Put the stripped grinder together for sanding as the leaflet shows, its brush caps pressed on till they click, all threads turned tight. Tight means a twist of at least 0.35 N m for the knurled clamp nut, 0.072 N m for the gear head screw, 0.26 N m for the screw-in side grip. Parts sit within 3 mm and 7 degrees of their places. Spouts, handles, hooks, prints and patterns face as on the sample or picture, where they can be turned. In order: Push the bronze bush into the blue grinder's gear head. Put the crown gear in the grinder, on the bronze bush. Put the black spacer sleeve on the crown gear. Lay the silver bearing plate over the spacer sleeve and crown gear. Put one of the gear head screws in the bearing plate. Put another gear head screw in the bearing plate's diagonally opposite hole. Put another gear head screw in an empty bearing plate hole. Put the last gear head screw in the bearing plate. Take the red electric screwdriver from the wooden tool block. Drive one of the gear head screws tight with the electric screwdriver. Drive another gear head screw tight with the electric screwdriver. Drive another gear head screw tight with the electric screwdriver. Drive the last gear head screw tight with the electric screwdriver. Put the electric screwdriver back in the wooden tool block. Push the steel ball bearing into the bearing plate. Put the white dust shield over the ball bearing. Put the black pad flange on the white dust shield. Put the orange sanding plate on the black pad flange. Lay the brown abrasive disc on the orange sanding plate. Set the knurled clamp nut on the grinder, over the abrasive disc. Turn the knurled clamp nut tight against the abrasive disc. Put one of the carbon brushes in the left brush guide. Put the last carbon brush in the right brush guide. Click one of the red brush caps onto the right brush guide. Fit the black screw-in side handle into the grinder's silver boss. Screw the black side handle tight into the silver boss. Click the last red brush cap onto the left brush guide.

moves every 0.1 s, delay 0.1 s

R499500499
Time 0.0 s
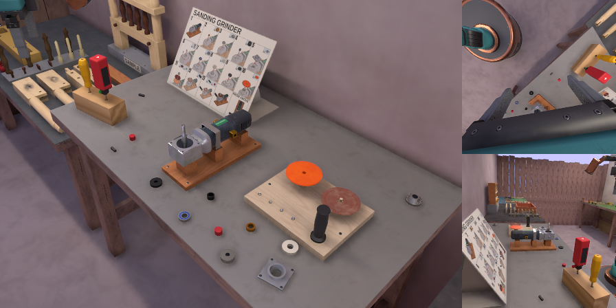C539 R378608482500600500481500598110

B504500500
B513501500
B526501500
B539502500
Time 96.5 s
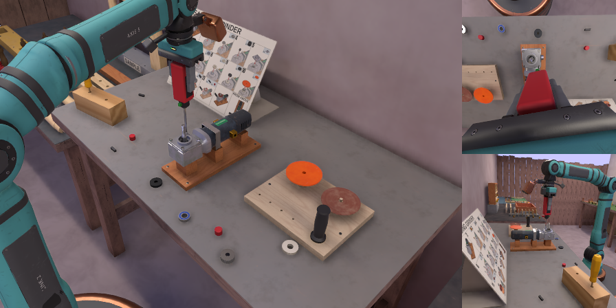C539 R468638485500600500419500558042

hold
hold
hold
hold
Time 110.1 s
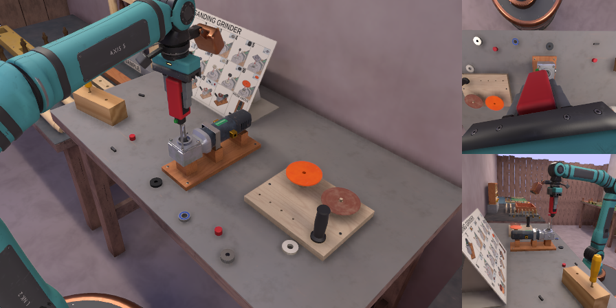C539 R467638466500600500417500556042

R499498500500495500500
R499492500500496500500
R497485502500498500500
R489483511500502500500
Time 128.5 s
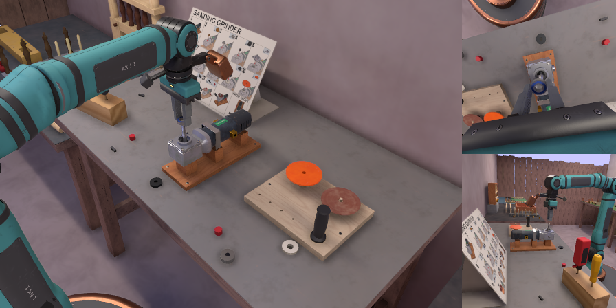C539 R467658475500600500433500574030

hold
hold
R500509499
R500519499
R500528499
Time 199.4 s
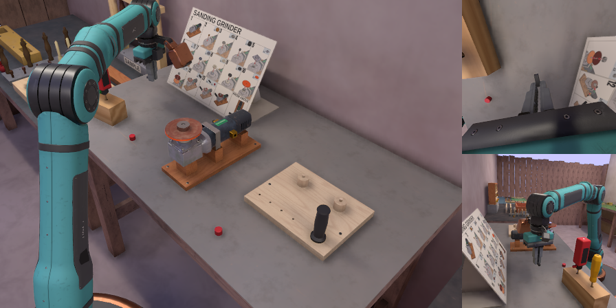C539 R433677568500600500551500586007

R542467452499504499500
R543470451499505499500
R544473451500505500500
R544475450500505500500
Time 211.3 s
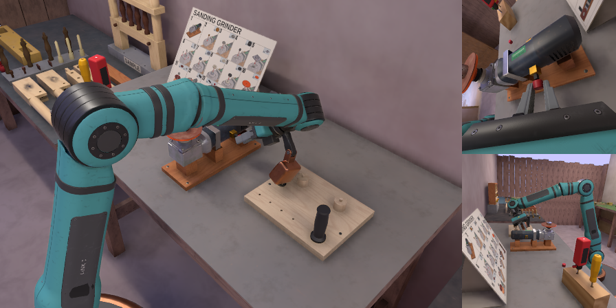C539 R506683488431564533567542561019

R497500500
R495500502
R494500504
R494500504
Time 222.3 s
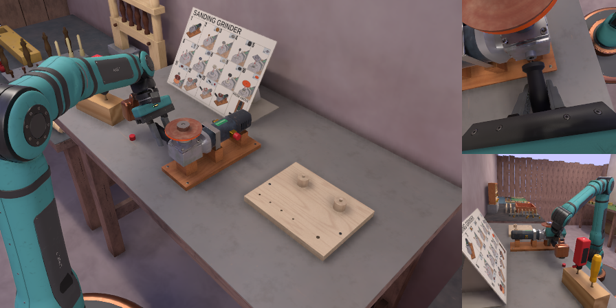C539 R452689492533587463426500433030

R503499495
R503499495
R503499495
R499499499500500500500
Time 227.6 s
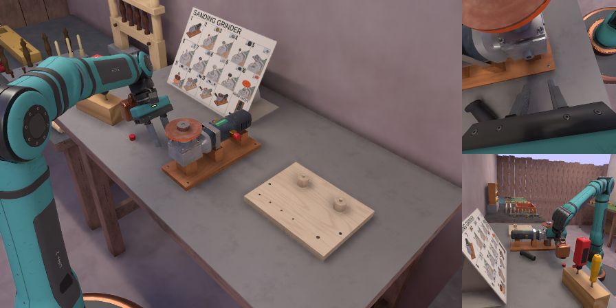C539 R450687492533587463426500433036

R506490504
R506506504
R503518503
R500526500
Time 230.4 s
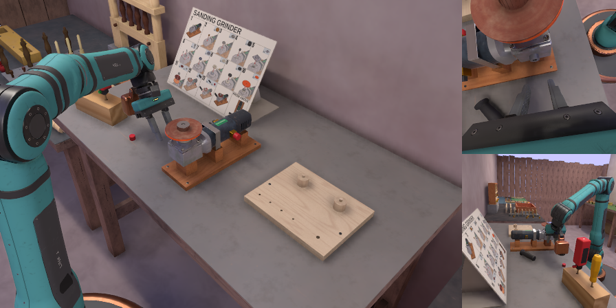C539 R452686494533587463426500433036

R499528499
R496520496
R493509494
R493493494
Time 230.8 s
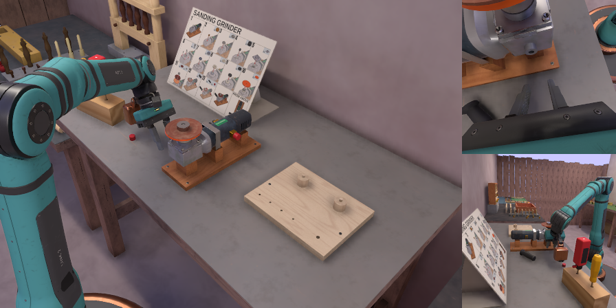C539 R451694493534587463426500433036

R496481496
R498472498
R500471499
R503479502
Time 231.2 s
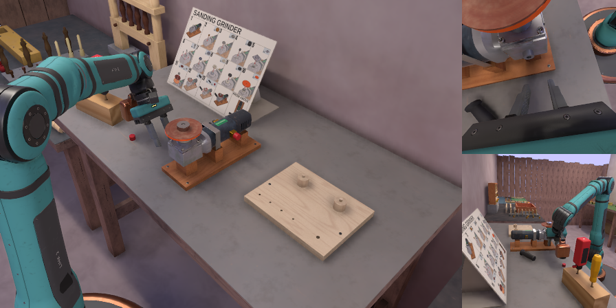C539 R451688492533587463426500433036

R506491504
R505506504
R503518502
R500526500
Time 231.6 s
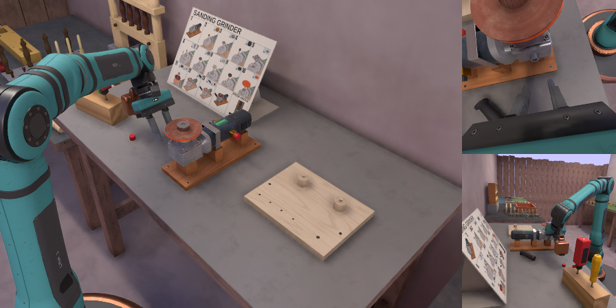C539 R452687494533587463426500433036

R499528499
R496520496
R494509493
R494493493
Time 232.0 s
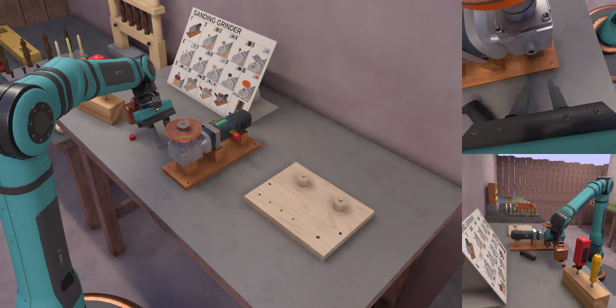C539 R451694493534587463426500433036

R496481496
R498473498
R499471499
R502479502
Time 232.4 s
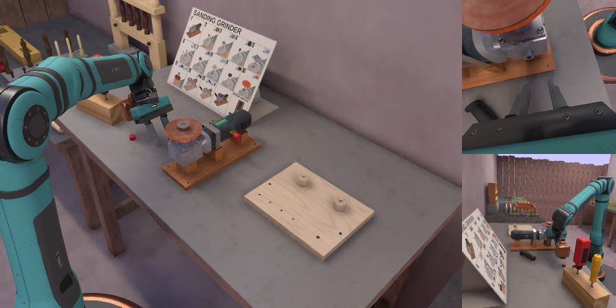C539 R451687492533587463426500433036

R505490505
R505506505
R503518502
R501526500
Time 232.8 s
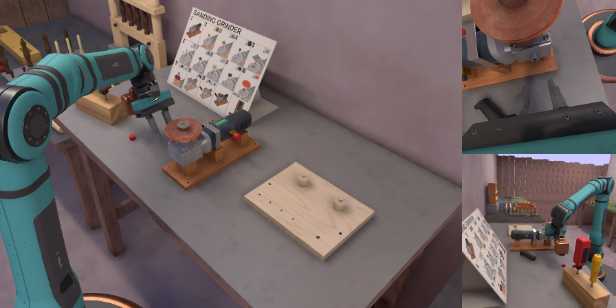C539 R452687494533587463426500433036

R500528499
R500521499
hold
hold
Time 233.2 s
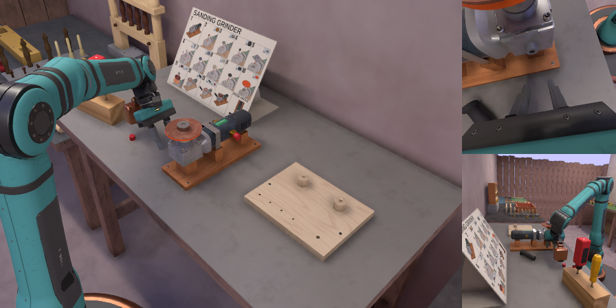C539 R452694494533587463426500433036

hold
hold
R498496498497500503500
R496493497494500507500
R495489495490500512500
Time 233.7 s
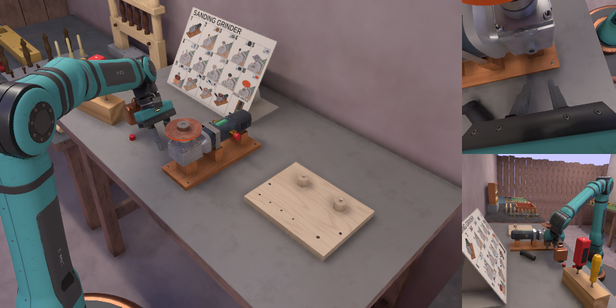C539 R452694494532587462426498433036

R495487494487500514500
R495487494488500513500
R495489496490500511500
hold
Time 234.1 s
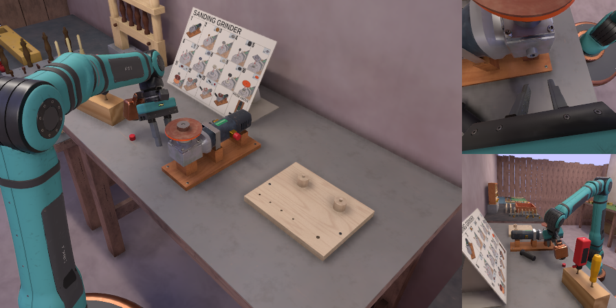C539 R450690492518584449428476434036

hold
hold
R499499498499501500488
hold
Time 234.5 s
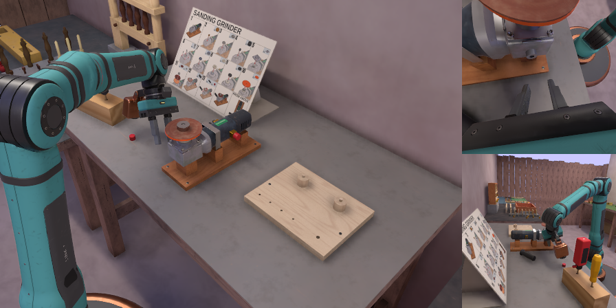C539 R450689492516583447429473435036

R499499499500500500500
hold
R500500499
R501500499503500497500
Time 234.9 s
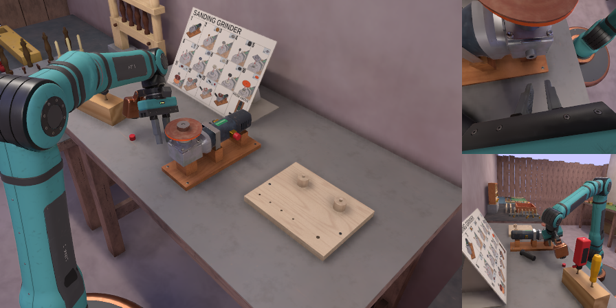C539 R450689492516583447429472435024

R501500500506500493500
R502500501511500488500
R502500502514500485500
R503500503516500483500
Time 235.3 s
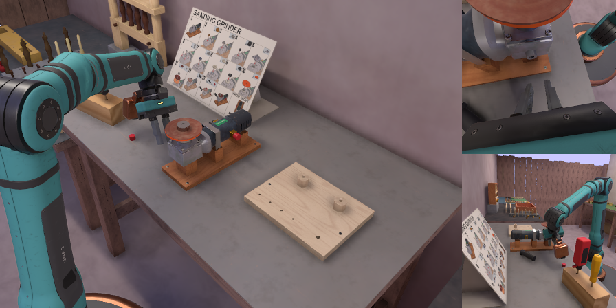C539 R451689492525586455426487434024

R503500503516500482500
R503499503516500482500
R503499502516499483500
R502498502514499486500
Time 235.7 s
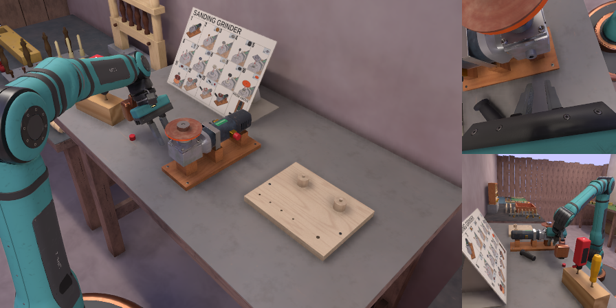C539 R452689494543585470426514434024

R502499501511499489500
hold
hold
R500499499501500499500
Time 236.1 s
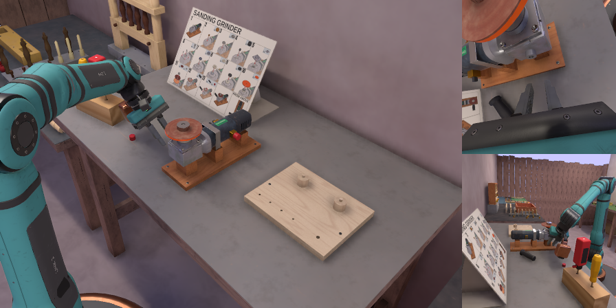C539 R453689494551583479429527435024

hold
hold
hold
R499500500500500500512
hold
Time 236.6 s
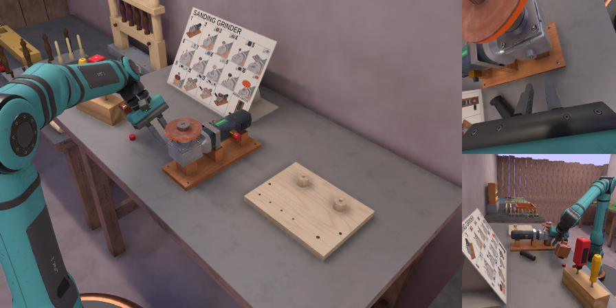C539 R453689494551583479429528436028

hold
hold
R499498498499500502500
R499496498496500505500
R498493497492500509500
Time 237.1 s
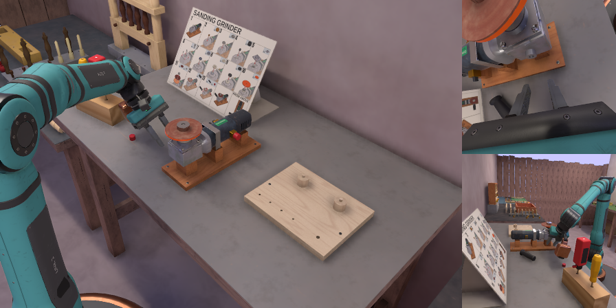C539 R452689494550584478428525435036

R497491496488500513500
R496490496487500514500
R496491497489500512500
R498493498492501509500
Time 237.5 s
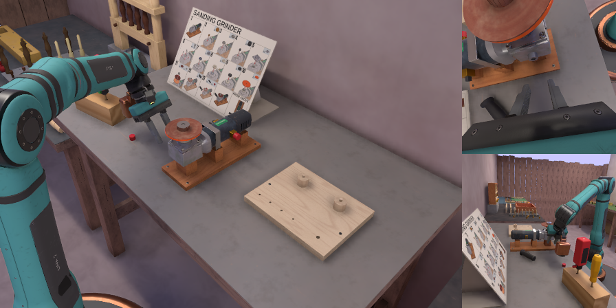C539 R452686493538586468426508433036

R501494500
R503502501
R502512501
R500523500
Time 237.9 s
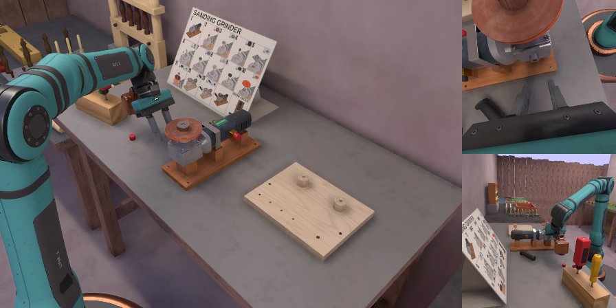C539 R452685493533587463426500433036

R500528499
R498525497
R495515495
R493501494
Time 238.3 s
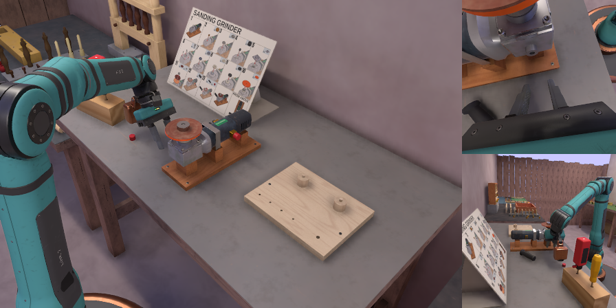C539 R452694493533587463425500433036

R494486495
R496476497
R498471498
R499475499
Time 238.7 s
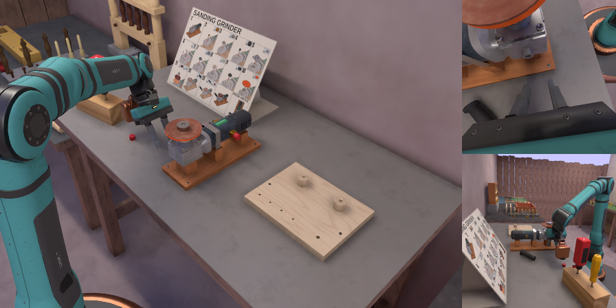C539 R450690492533587463425500433036

R500484499
hold
hold
R499499499
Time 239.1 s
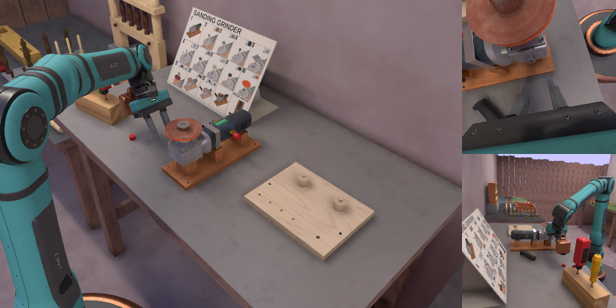C539 R451684492533587463425500433036

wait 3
R499502499497500503500
R499505499493500507500
R499509498489500511500
R499511498487500514500
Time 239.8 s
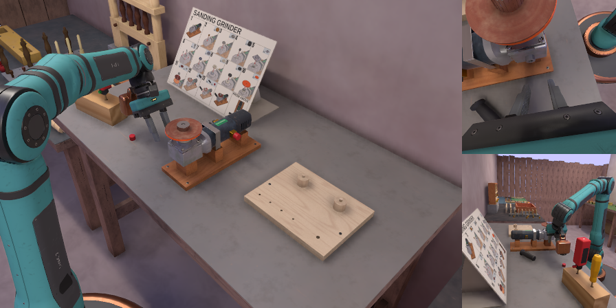C539 R450685492529586459426494433036

R499510498488500513500
R499508498491500511500
R499504499494500507500
hold
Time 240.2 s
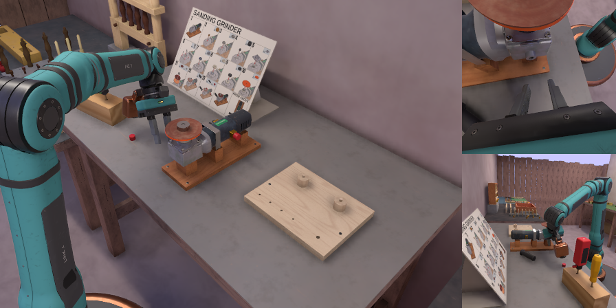C539 R450689492517584448428475435036

R499500499499500501500
R499500498500500500488
hold
hold
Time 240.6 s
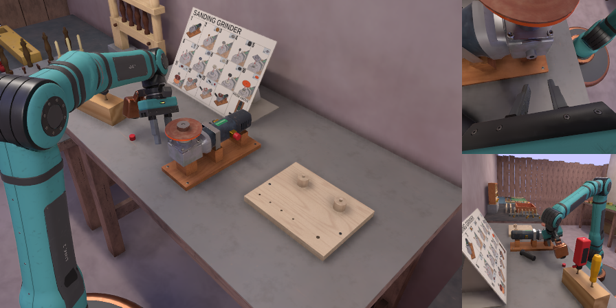C539 R450689492516583447429472436029

hold
R499499499501500499500
R500500500503500496500
R501500500507500493500
R502500501511500489500
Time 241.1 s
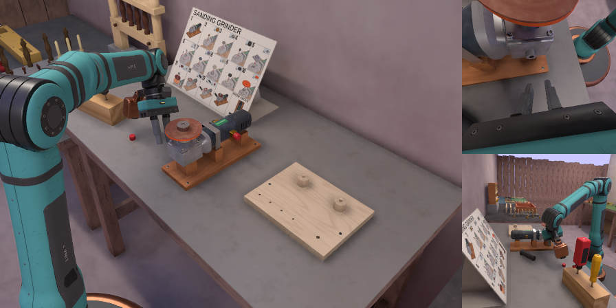C539 R450689492517584448428474435024

R503499502514500485500
R503500503515500483500
R503500503516500482500
R503499502517500482500
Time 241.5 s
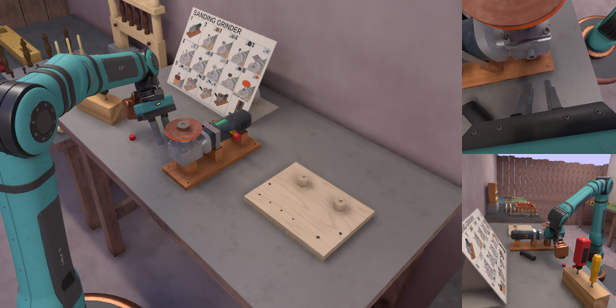C539 R451689493532586461426497433024

R503499502516499483500
R502498502514499486500
R502499502510499489500
hold
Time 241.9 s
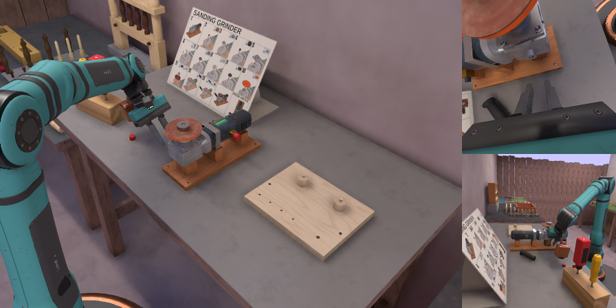C539 R453689494548584476427522435024

R500500500503500497500
hold
hold
hold
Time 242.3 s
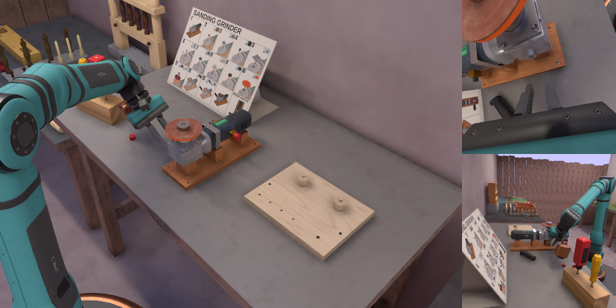C539 R453689494551583479428527436024

R500499499500500500512
hold
hold
hold
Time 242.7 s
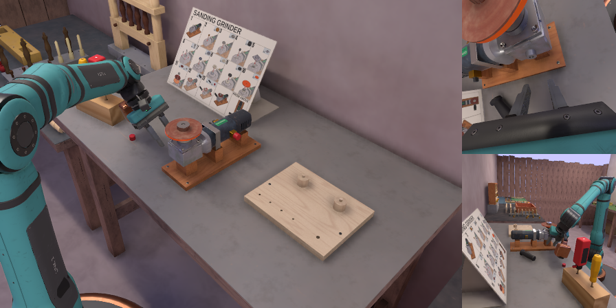C539 R453689494551583479428527436036

R499499499
R498498498497500503500
R498495498494500507500
R497492497490500511500
R497490497487500514500
R496490496488500514500
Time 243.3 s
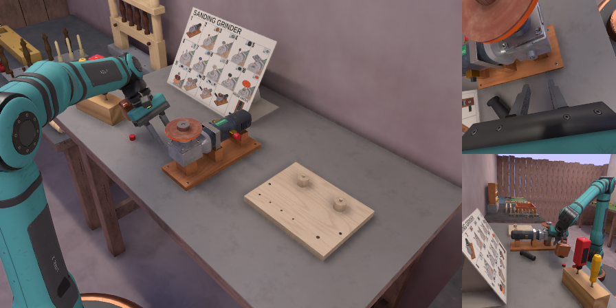C539 R452688494546585474427519434036

R497492497490500511500
R500493499
R502498501497500503500
R502507501
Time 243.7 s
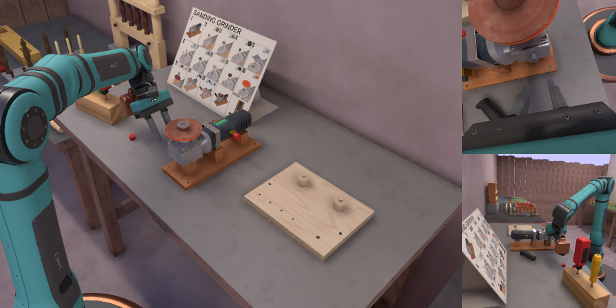C539 R452685493534587464426501433036

R501518501
R500526500
R499528499
R496520496
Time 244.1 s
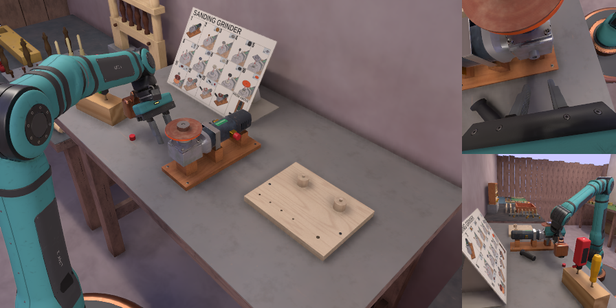C539 R452689494533587463426500433036

R493509493
R493493493
R496481495
R498472498
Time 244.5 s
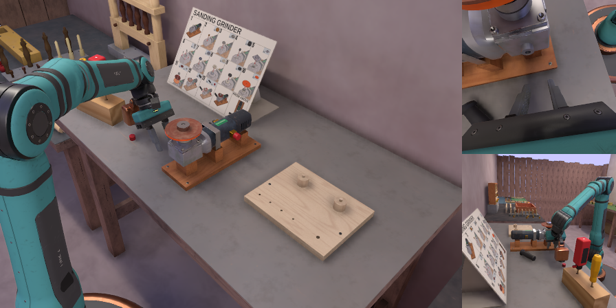C539 R451694492533587463426500433036

R499471499
R499479499
R499489499
hold
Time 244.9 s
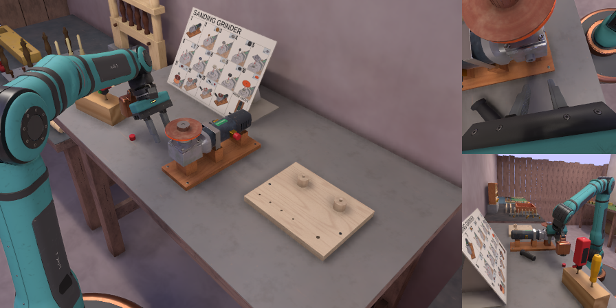C539 R450685492533587463426500433036

hold
hold
R500502499497500503500
R499505499493500507500
R499509498489500511500
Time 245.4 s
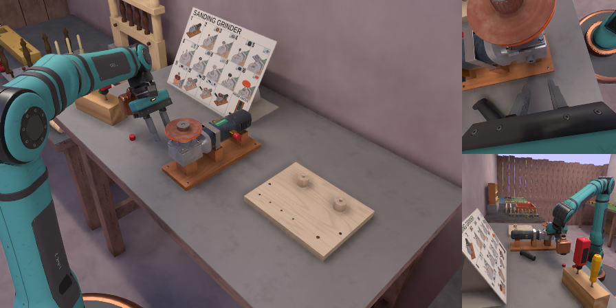C539 R450684492533587463426499433036

R499511498487500514500
R499510498488500513500
R499508498490501511500
R498504499
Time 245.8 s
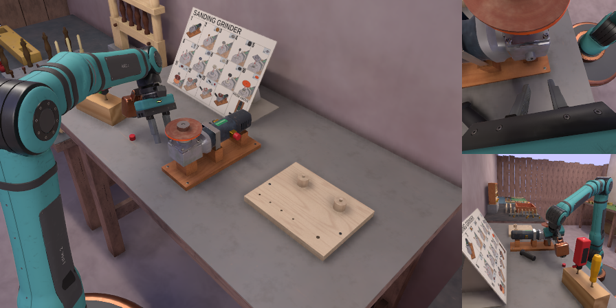C539 R450688492521585451427480434036

R499502499
R499500498499500501500
R499500498500500501488
hold
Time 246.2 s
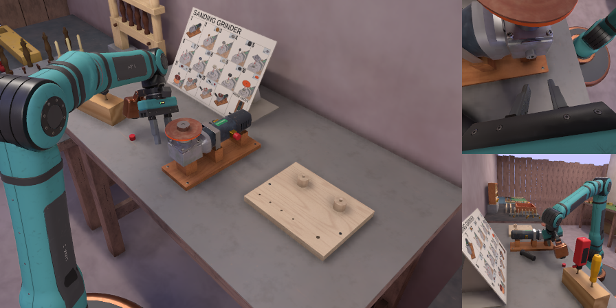C539 R450689492516583447428472436034

hold
hold
R500499499501500499500
R501500500503500496500
R501500500506500492500
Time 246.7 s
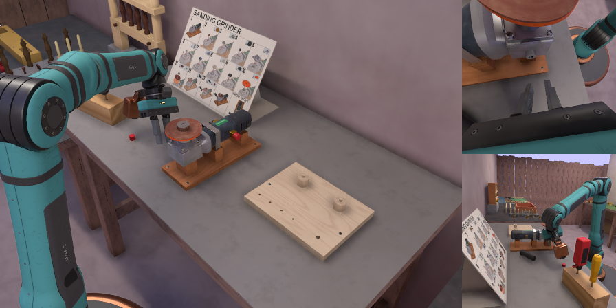C539 R450689492516583447428473436024

R502500501510500488500
R502499502514500485500
R503500503516499483500
R503500503517499483500
